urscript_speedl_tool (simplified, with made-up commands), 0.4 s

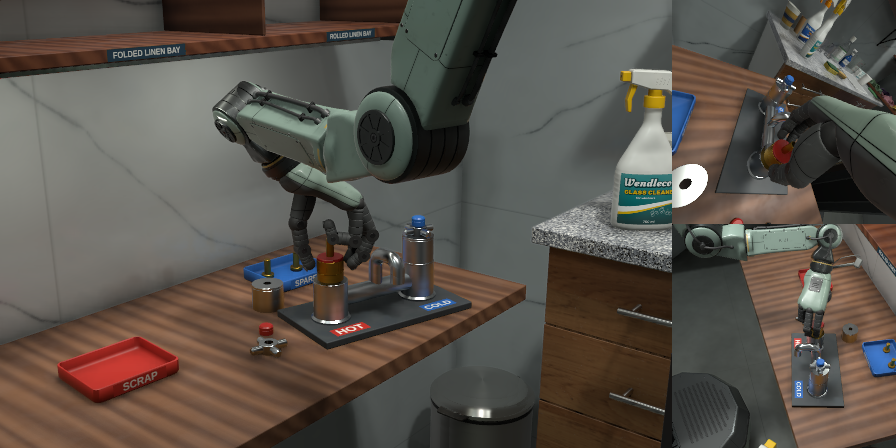R -13 406 1177, 0 100 0, 98 0 21, 46, tips 19 23 149, 31 89 150, 8 88 150, -13 48 80. Camera 517, 0 29 96, 100 1 0

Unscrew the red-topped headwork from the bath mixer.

speedl(in_tool([0.000, 0.000, 0.000, 0.00, 0.00, -0.01]), a=5)
rq_move(173)
set_thumb([0.000, 0.014, 0.000])
set_index([0.000, -0.013, 0.000])
set_middle([0.000, -0.012, 0.000])
set_ring([0.000, 0.000, 0.000])
